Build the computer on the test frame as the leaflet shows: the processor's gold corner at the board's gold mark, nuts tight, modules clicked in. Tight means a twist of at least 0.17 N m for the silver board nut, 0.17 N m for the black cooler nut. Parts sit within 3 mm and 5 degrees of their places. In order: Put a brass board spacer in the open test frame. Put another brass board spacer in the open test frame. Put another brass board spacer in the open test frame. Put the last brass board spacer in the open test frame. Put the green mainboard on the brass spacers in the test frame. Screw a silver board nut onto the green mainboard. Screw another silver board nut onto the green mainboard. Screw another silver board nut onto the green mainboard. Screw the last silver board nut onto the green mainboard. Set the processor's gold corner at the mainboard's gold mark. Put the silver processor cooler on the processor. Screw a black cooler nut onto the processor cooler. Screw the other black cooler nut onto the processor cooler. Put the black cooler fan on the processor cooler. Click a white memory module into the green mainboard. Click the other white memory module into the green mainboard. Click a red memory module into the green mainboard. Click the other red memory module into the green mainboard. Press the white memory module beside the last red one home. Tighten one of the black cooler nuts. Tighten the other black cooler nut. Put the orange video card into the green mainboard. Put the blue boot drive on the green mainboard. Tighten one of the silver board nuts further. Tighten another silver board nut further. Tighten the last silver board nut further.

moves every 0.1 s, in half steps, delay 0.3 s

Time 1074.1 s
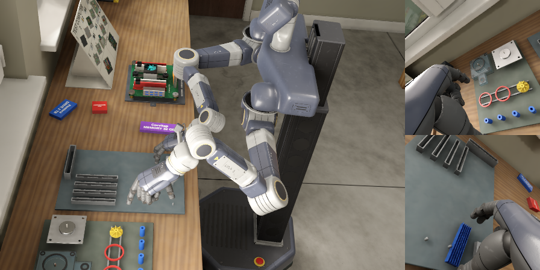C542 R511813559500600500401500515090t515494625i524599625m507599626r490541566l478539560e517757630 L497764473500600499596501528072t515513623i515394623m506457574r490460566l479461559e580765485

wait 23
R498510501e500496500
R494522502500498500500
R494526502
R497528502
R499524503
R501518502
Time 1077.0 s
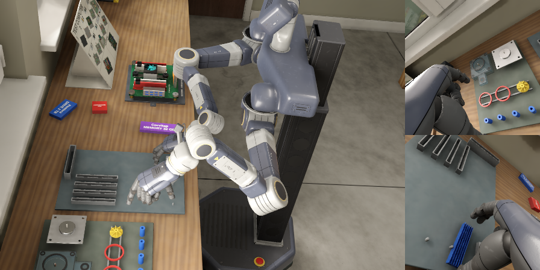C542 R510816559500600500401500514090t515494625i524599625m507599626r490541566l478539560e517758630 L497764473499600499596501528072t515513623i515394623m506457574r490460566l479461559e580765485

R502510503
R504504502
hold
hold
